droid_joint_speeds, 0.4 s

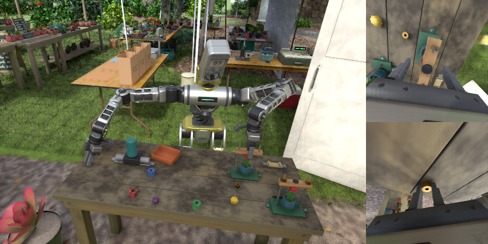R joints 89 83 -102 75 -106 60 -130, 435 -646 819, 27 -33 -90, 78 63 0, 23. L joints -51 143 53 98 119 -77 131, 455 196 956, 0 0 -100, -99 10 0, 80. Torso joints 323. Base. Camera 1429 -132 1641, -88 -1 -48, -3 100 3

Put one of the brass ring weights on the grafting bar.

[0.06, 0.02, 0.06, 0.03, -0.01, 0.12, -0.03, 1.00, 0.06, 0.00, 0.02, -0.04, 0.06, -0.08, -0.03, 0.27, 0.000, 0.000, 0.000, 0.000]
